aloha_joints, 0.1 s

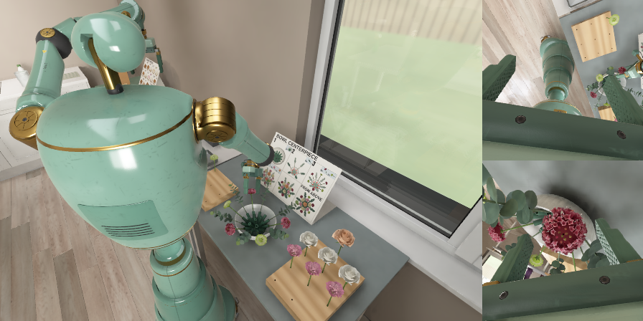R joints 28 32 -43 50 106 -129 7, 284 -354 948, -65 12 -75, 50 -67 -55, 79. L joints 123 11 -104 64 163 -121 93, 486 68 1493, 0 0 -100, 0 -100 0, 110. Torso joints 605. Base. Camera -597 -294 1816, 79 -1 -61, -4 -100 -3
[2.139, 0.195, -1.807, 1.120, 2.845, -2.120, 1.626, 1.00, 0.495, 0.551, -0.744, 0.877, 1.849, -2.249, 0.114, 0.72, 0.605, 0.000, 0.000, 0.000]

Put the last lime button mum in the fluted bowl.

[2.138, 0.195, -1.808, 1.118, 2.845, -2.120, 1.625, 1.00, 0.529, 0.539, -0.748, 0.859, 1.860, -2.272, 0.131, 0.72, 0.605, 0.000, 0.000, 0.000]
